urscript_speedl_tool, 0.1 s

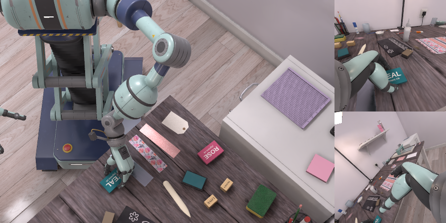R -486 1327 582, 82 38 -42, -46 1 -89, 96, tips 15 -12 123, 21 106 124, 4 106 125, -13 107 122. L -198 1582 518, -36 86 -37, -71 1 71, 33, tips 16 -12 124, 15 -76 125, 6 -44 74, -10 -40 66. Camera 1597, -1 90 44, 100 1 0

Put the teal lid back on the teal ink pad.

speedl(in_tool([0.000, 0.000, 0.000, 0.00, 0.00, 0.00]), a=5) # right
rq_move(0) # right
set_thumb([0.000, 0.000, 0.000]) # right
set_index([0.000, 0.000, 0.000]) # right
set_middle([0.000, 0.000, 0.000]) # right
set_ring([0.000, 0.000, 0.000]) # right
speedl(in_tool([0.051, 0.001, -0.089, 0.00, 0.00, 0.00]), a=5) # left
rq_move(210) # left
set_thumb([0.008, -0.024, -0.001]) # left
set_index([0.004, 0.032, -0.002]) # left
set_middle([0.000, 0.000, 0.000]) # left
set_ring([0.000, 0.000, 0.000]) # left
